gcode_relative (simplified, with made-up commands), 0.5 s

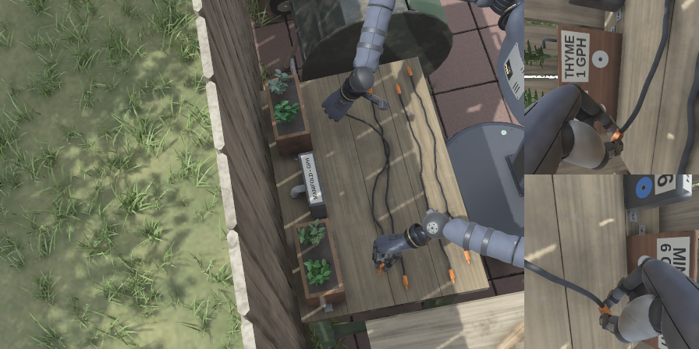R 607 -131 56, 0 -51 -86, 78 54 -32, 0, tips 14 36 124, 17 56 126, 6 45 63, -10 43 56, -22 42 51. L 603 398 55, 38 53 -76, -84 54 -4, 0, tips 13 -36 124, 16 -56 126, 6 -45 63, -11 -43 56, -22 -42 51. Base. Camera 764 845 1894, 6 -40 -91, -97 18 -15

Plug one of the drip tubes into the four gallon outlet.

T1 G91 G1 X8.2 Y100.0 Z10.8 A0.0 B1.4 C19.3 S0.0
T1 M100 (thumb) 1.4 11.1 -6.4
T1 M100 (index) 1.7 -9.4 -6.4
T2 G91 G1 X11.8 Y5.8 Z10.8 A0.7 B0.9 C-20.1 S0.0
T2 M100 (thumb) 1.0 -2.2 -0.9
T2 M100 (index) 0.6 1.7 -0.8
